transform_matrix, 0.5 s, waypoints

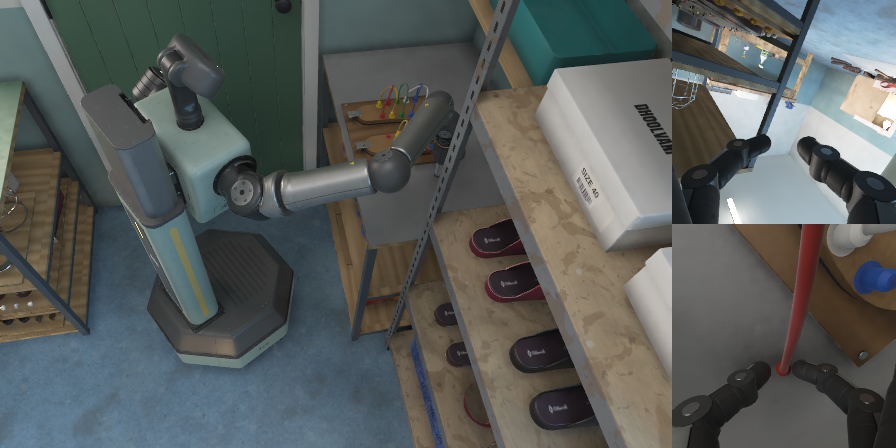R 655 -394 814, 23 -2 -97, 91 37 20, 17, tips 0 -20 144, 23 98 133, 0 14 145, -23 100 131. L -82 305 407, -99 -9 -7, 11 -95 -30, 21, tips 0 20 145, 23 -101 130, 0 -19 147, -23 -102 129. Base. Camera -307 -932 2089, 37 39 -84, 76 -64 4
right matrix: -0.354 0.907 0.226 0.655 0.929 0.369 -0.023 -0.394 -0.104 0.202 -0.974 0.814; gripper: 0.017; thumb: 0.000 -0.020 0.144; index: 0.023 0.098 0.133; middle: 0.000 0.014 0.145; ring: -0.023 0.100 0.131
left matrix: 0.035 0.106 -0.994 -0.082 0.305 -0.948 -0.091 0.305 -0.952 -0.299 -0.065 0.407; gripper: 0.021; thumb: 0.000 0.020 0.145; index: 0.023 -0.101 0.130; middle: 0.000 -0.019 0.147; ring: -0.023 -0.102 0.129
base: 0.000 0.000 0.000

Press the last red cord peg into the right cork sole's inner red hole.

right matrix: -0.356 0.906 0.231 0.656 0.929 0.370 -0.022 -0.394 -0.105 0.206 -0.973 0.811; gripper: 0.011; thumb: 0.000 -0.016 0.143; index: 0.023 0.102 0.129; middle: 0.000 0.007 0.144; ring: -0.023 0.102 0.129
left matrix: 0.035 0.106 -0.994 -0.082 0.304 -0.948 -0.091 0.305 -0.952 -0.299 -0.066 0.407; thumb: 0.000 0.019 0.144; index: 0.023 -0.103 0.129; middle: 0.000 -0.018 0.147
base: 0.000 -0.001 -0.001
